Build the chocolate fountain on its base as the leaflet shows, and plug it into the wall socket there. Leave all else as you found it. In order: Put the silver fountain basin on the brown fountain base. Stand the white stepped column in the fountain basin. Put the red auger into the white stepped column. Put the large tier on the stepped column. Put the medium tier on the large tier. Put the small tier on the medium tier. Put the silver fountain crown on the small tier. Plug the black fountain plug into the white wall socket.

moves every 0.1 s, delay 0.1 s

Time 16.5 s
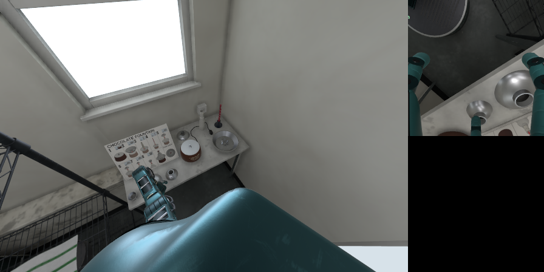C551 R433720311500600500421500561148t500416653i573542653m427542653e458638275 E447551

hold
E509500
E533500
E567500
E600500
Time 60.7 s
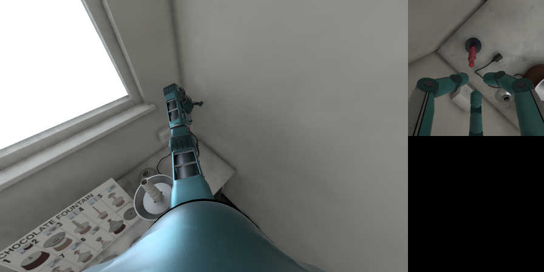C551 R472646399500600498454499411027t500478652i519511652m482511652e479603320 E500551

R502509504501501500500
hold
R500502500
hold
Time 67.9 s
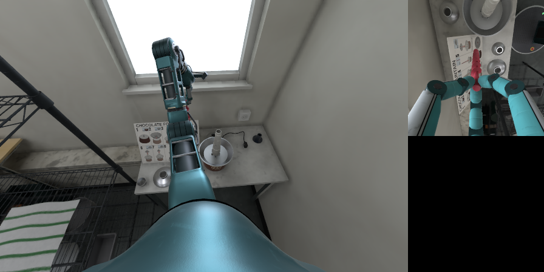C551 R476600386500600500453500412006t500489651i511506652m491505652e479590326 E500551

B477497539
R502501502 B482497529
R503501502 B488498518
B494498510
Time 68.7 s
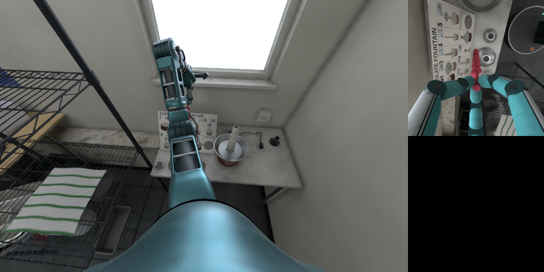C551 R477601386500600500453500412006t500489651i511506652m491505652e479590325 E500551

hold
hold
hold
hold
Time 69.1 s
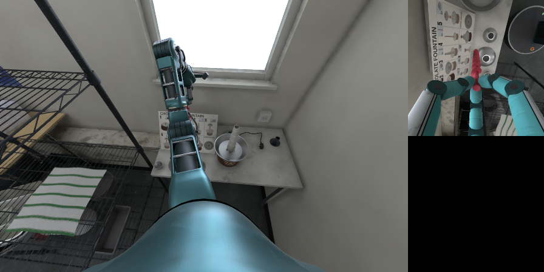C551 R477600386500600500453500412006t500489651i511506652m491505652e479590326 E500551

R501500501 B500500500
R505498501
R512495502500501501500
R525491504500502502500
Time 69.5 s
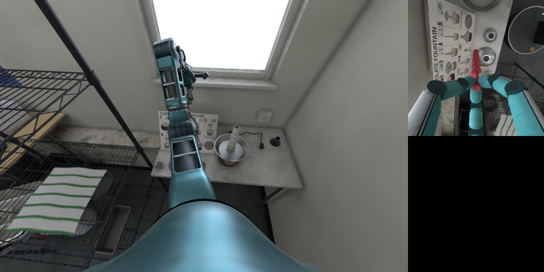C551 R478600386500600500453500412006t500489651i511506652m491505652e479590325 E500551

R536488506500503503500
R546485507499504504500
R552483506499505504500
R554481504500505504500
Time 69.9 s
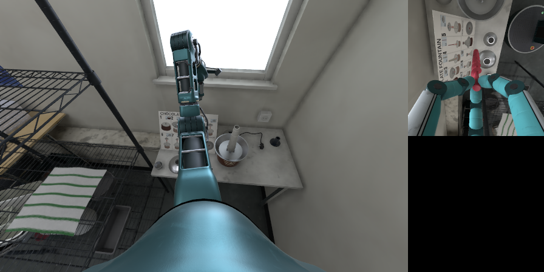C551 R492596388496600500450498414006t500489651i511506652m491505652e489586328 E500551

R554481502501505504500
R554481499501505504500
R554482496501505504500
R554482493501505505500
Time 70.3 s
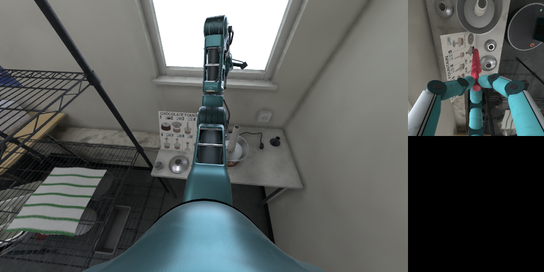C551 R514588389490600500443495418006t500489651i511506652m491505652e506578330 E500551

R553483491501505505500
R553486488501505504500
R553489487501505504500
R548494487501504503500
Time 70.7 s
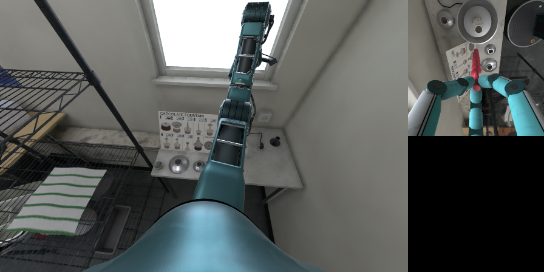C551 R537581385483599503438492422006t500489651i511506652m491505652e522571327 E500551

R541498488501503502500
R528501491500502501500
R516501495500502500500
R507501498500501500500
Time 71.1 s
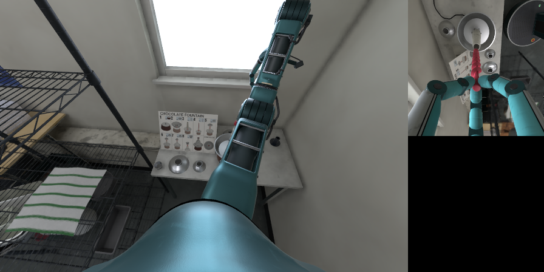C551 R554580381480598504435490425006t500489651i511506652m491505652e534568323 E500551

hold
hold
hold
R499500500
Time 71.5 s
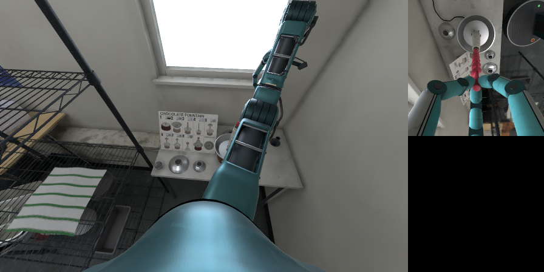C551 R557580380480598504434490426006t500489651i511506652m491505652e536568322 E500551

R498501500
R497503500
R496504500
R497505500
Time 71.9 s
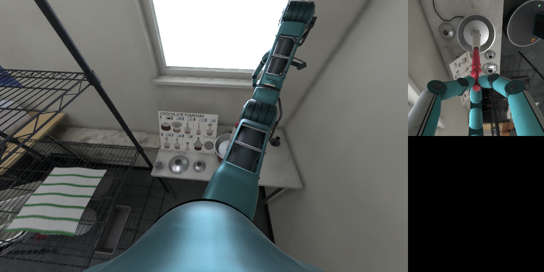C551 R556581380480598504434490426006t500489651i511506652m491505652e535569322 E500551

R499505500m524487483
R502505499
R504505499
R504505499
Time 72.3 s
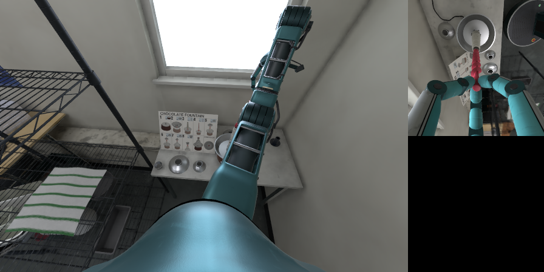C551 R555583380480598504434490426006t500489651i511506652m491505652e535571322 E500551

R503505499
R499505500499500498500
R494506501499500496500
R486506502499500494500
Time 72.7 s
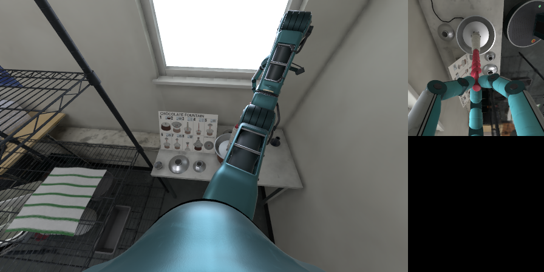C551 R556585380481598504434490426006t500489651i511506652m491505652e535573322 E500551

R481507504499500493500
R479510505498500492500
R480514504498500492500
R483521504498499493500
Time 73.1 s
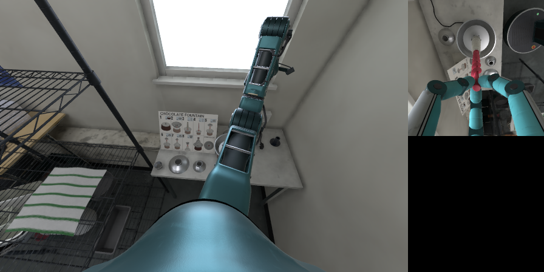C551 R550588381490600502433495426006t500489651i511506652m491505652e527578325 E500551

R487528503498499494500
R492536502499497496500
R496542501500495498500
R498546500500494499500
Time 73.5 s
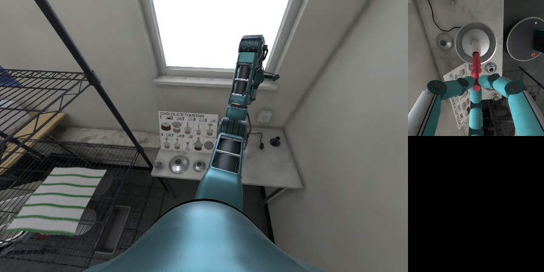C551 R545600382499600500434499424006t500489651i511506652m491505652e520589324 E500551

R499547500500494499500
R500547500500493500500
R500544500500493500500
R500538499500495500500
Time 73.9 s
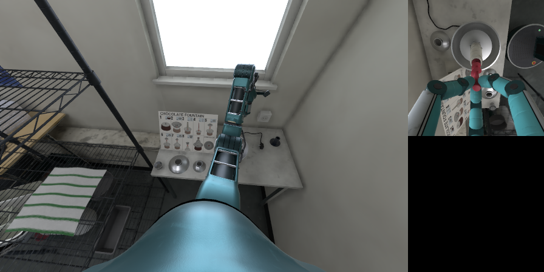C551 R544620383500600500442500419006t500489651i511506652m491505652e519603319 E500551

R500530499500497500500
R500519500
R500512500
R500507500
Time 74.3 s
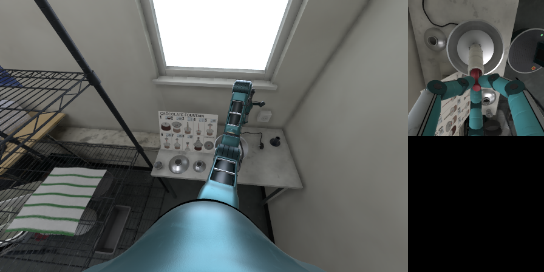C551 R544633382500600499446500416006t500489651i511506652m491505652e518611315 E500551

hold
R500501500
hold
R500500500500499500500
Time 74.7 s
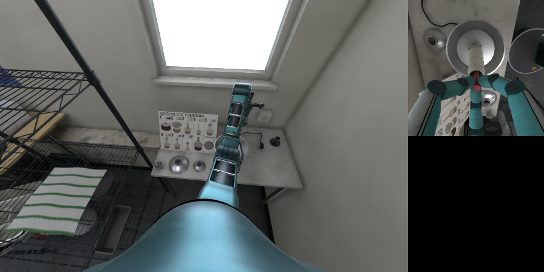C551 R544635383500600499446500416006t500489651i511506652m491505652e518612314 E500551

hold
hold
R500499500500504500500
R500499500500508500500i475485480m524488483
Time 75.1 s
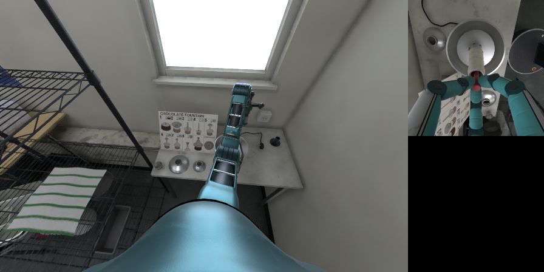C551 R544635383500600499447500415006t500489651i511506652m491505652e518612314 E500551

R500500500500514500500
R500500500500520500500
R499499500500527500500
R499499500500531500500
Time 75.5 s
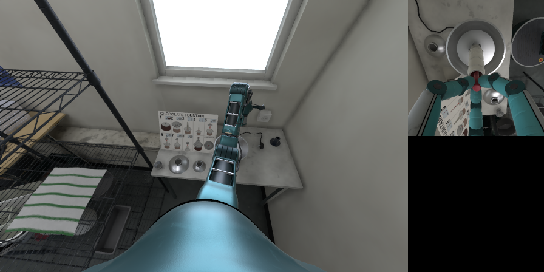C551 R544635383500600500431500427006t500489651i511506651m491505652e516611315 E500551

R500500500500532499500
R500500500500533499500
R500500499500533499500
R500499500500533500500t500517490i474484480m524488483
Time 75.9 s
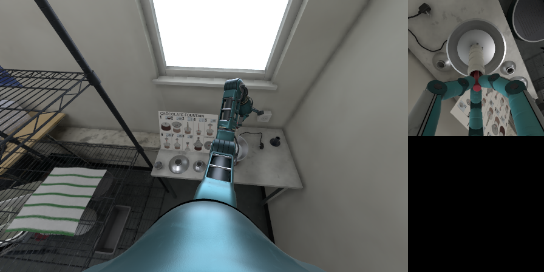C551 R544635383500600500406500466006t500490651i512507652m491505652e514606319 E500551

R500499500500533500500m524488483
R500500500500532500500t501514491m526487482
R500499500500529500500m526487481
R499499500499525500500m528486481
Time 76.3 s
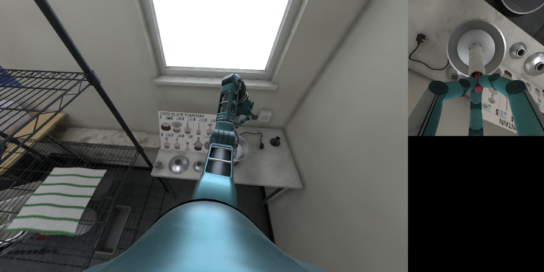C551 R544635382500600500401500513006t500492650i512507651m489506652e513597323 E500551

R500499499499518499500m528486480
R500499499500511499500t500512493m528487481
R500499500500505500500t500511494i474486481m528487481
Ri474487480m530486479
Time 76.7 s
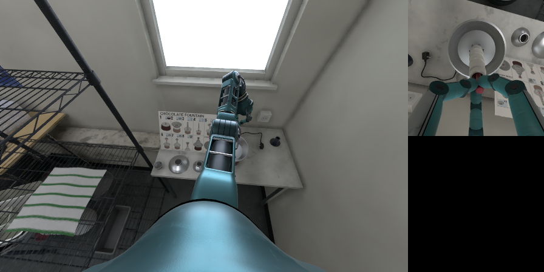C551 R544635382501600500408501539005t500494649i511506651m488507653e514589326 E500551

R500499500500501500500t500510494i474487480m530486478
Ri473487480m530487478
Ri473488480m530487479
R499499499500500500500t500509494i473488480m530487479
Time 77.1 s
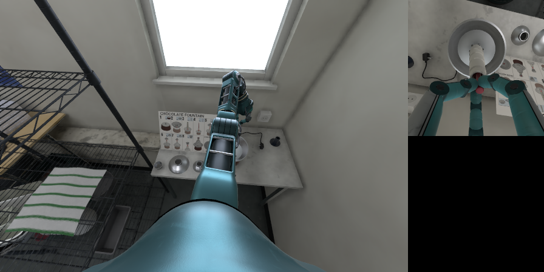C551 R544635383501600500409501541004t500494649i511506651m488507653e514588326 E500551

R499500499500498500500i473488480m530487479
R500501499500495500500i473489481m531488479
R500503500500492500500t500509495i472489480m530488479
R500505500500490500500i472489480m530488479
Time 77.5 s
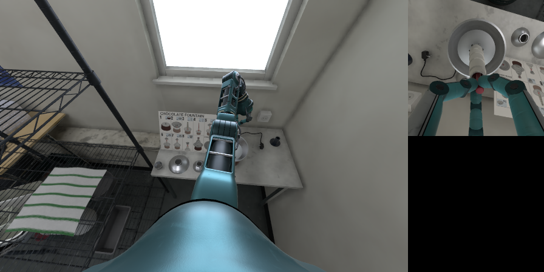C551 R544635383501600500407501536004t500494649i511506651m488507653e514590326 E500551

R499506500499491500500t500508495i472490480m530488479
R500504500499494500500t500506497i474491483m528490482
R500501500500497500500t500502499i478494487m524493486
R500500499i478494487m524493486
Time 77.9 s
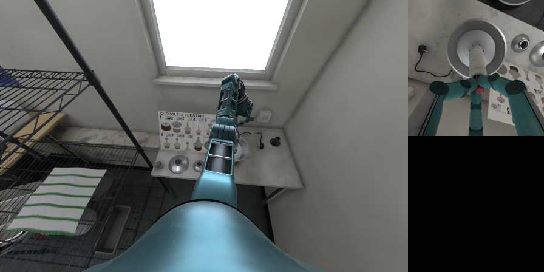C551 R544637382501600499403501525005t500494650i511506651m488507653e513594324 E500551

Rt500502499i477494486m526492484
Ri476494485m527491482
Rt500502499i482493490m521492488
Rt500501500i493498497m508498497
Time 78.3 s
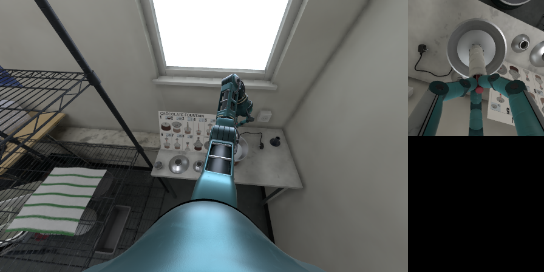C551 R544637382501600500403501525006t500493650i511507651m488507653e513595324 E500551

Rt500499500i501500500m499500500
Rt500499500m499501500
Rt500498500i501501500m499501500
Rt500497500i501501500m499501500
Rt500492500i505503499m496502499
Rt500490501i507504500m495503499
